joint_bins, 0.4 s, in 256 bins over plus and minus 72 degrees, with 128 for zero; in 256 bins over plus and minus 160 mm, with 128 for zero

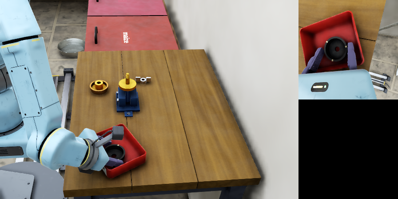R joints 48 30 -11 120 60 64 22, 431 -303 22, 69 28 -66, 37 -93 -1, 65. Torso joints 386. Camera 431 -836 666, 10 76 -64, 99 -10 4

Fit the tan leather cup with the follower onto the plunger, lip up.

128 126 128 127 126 129 130 231 128
